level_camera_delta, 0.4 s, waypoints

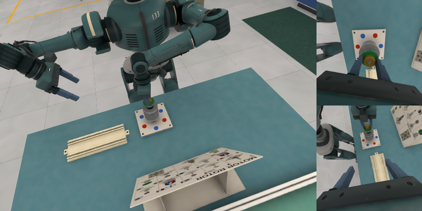R -368 438 446, 49 86 14, 29 -1 -96, 91. L -114 598 500, 0 100 0, 3 0 -100, 38. Base. Camera 1591, -9 79 61, 99 11 0

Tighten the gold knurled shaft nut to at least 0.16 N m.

R500500500500500500500 L501499499500501500464 B500500500
